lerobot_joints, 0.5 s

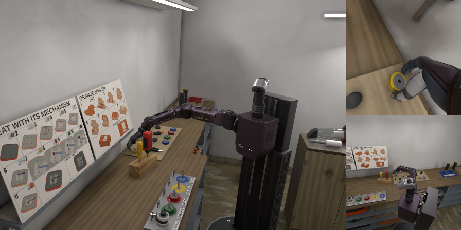R joints 98 80 -118 62 96 -36 7, 467 -606 35, -1 0 -100, 91 -41 0, 55, tips 13 5 105, 20 73 105, 5 73 106, -9 34 56, -18 33 50. Torso joints 558. Base. Camera 1317 777 817, -61 -73 -32, -77 63 4
{"j1.pos": 98.3, "j2.pos": 80.3, "j3.pos": -118.4, "j4.pos": 62.1, "j5.pos": 96.3, "j6.pos": -36.2, "j7.pos": 6.8, "grip.pos": 68, "thumb_x.pos": 12.6, "thumb_y.pos": 5.3, "thumb_z.pos": 104.6, "index_x.pos": 19.9, "index_y.pos": 72.6, "index_z.pos": 105.5, "middle_x.pos": 5.2, "middle_y.pos": 72.6, "middle_z.pos": 105.6, "ring_x.pos": -8.6, "ring_y.pos": 33.5, "ring_z.pos": 55.7, "little_x.pos": -17.7, "little_y.pos": 33.0, "little_z.pos": 49.9, "t1.pos": 557.6, "forward.pos": 0.0, "left.pos": 0.0, "turn_left.pos": 0.0}

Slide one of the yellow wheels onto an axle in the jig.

{"j1.pos": 96.5, "j2.pos": 79.8, "j3.pos": -118.6, "j4.pos": 61.6, "j5.pos": 97.4, "j6.pos": -34.4, "j7.pos": 6.6, "grip.pos": 49, "thumb_x.pos": 12.8, "thumb_y.pos": 10.2, "thumb_z.pos": 104.6, "index_x.pos": 19.9, "index_y.pos": 63.7, "index_z.pos": 105.5, "middle_x.pos": 5.2, "middle_y.pos": 65.3, "middle_z.pos": 105.7, "ring_x.pos": -8.7, "ring_y.pos": 33.4, "ring_z.pos": 55.7, "little_x.pos": -17.4, "little_y.pos": 33.1, "little_z.pos": 49.9, "t1.pos": 557.6, "forward.pos": 0.0, "left.pos": 0.0, "turn_left.pos": 0.0}
